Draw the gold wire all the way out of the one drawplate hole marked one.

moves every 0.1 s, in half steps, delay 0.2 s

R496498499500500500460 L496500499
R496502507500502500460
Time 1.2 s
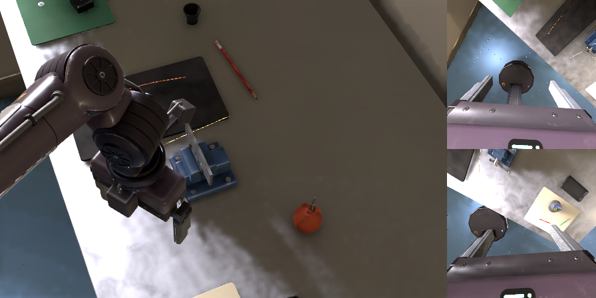C559 R481704342500600500586500449110e429628286 L398688427500600500586500449110e323623403

R496510520501506498460
R497522542503512497500
R496532564504516495500
R497540583504520495460
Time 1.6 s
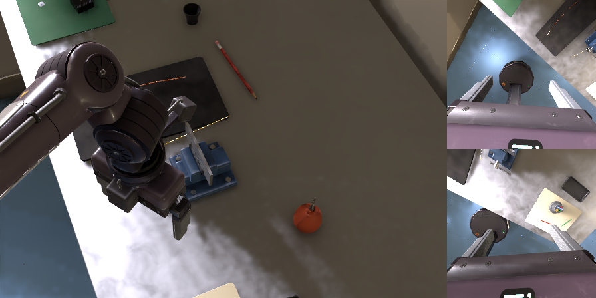C559 R480706346500600501584500446109e430629287 L398688427500600500586500449110e323623403

R498544591505524494460
R497546596505524494460
R497546596507524495469
R497548596508524494500
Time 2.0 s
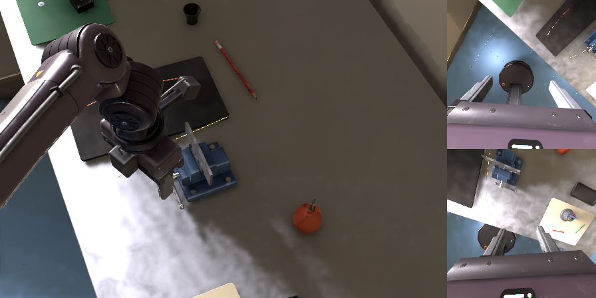C559 R480715364504600502575498433051e438632295 L398689427500600500586500449110e323623403

R497548596506524492500e537530575
R496550593506524492500e540544577
R499554590507526495500e536550579
R502558579507524495500e533556574
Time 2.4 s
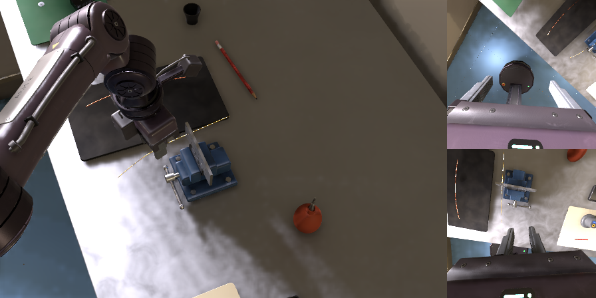C559 R480726385509599505561498421027e446637311 L398688427500600500586500449110e323623403

R503564565505522494500e526554563 L497498497
R504558542505518494500
R503542521504512495500
R502522507
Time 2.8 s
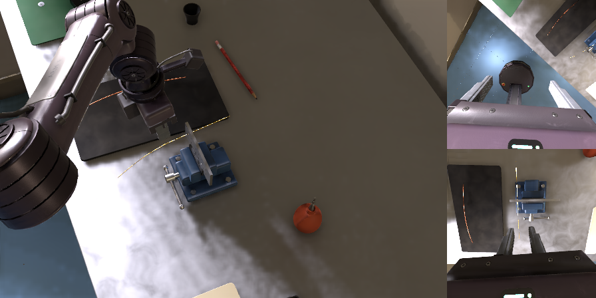C559 R481740401514599506546499411027e452648326 L398688427500600500586500449110e323623403

R499506502
hold
hold
hold
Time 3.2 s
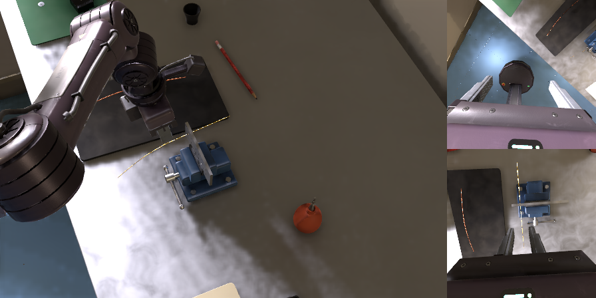C559 R481745403515599507542500409027e453651330 L398688427500600500586500449110e323623403

hold
hold
R494496498
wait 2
R497500497
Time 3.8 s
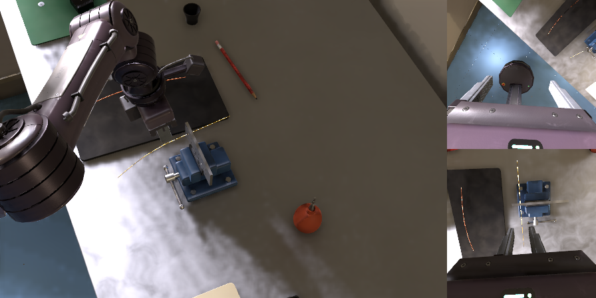C559 R481745403515599507543500410027e453651330 L398688427500600500586500449110e323623403

R500512500
R503526500500502500500
R506540502503502500500
R506548502
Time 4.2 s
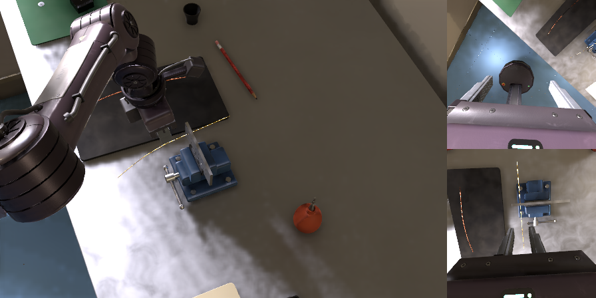C559 R481746403515599507543500409027e454651330 L398688427500600500586500449110e323623403

R507544501
R504532501
R500516500
hold
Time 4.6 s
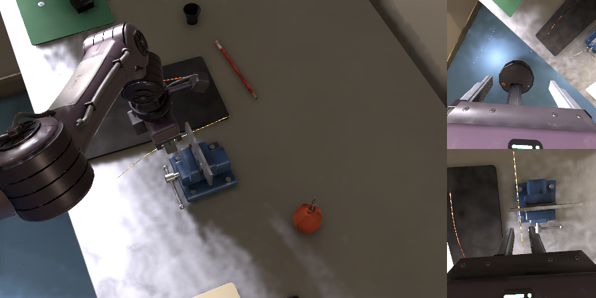C559 R483756404515599508542501409027e455656332 L398688427500600500586500449110e323623403

hold
R496498499500500500473
hold
hold
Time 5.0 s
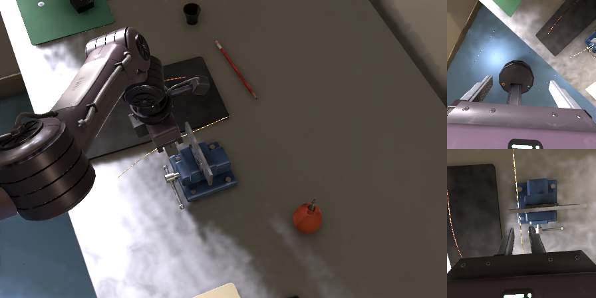C559 R484758404515599508542501409027e455657333 L398688427500600500586500449110e323623403

hold
hold
hold
R495496496
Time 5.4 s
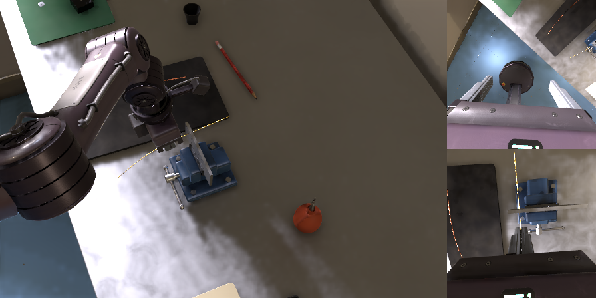C559 R483758404515599508542501409001e455657333 L398688427500600500586500449110e323623403

R485496493499500502500
R472496487497500503500
R456494482496500507500
R442492476495502509500
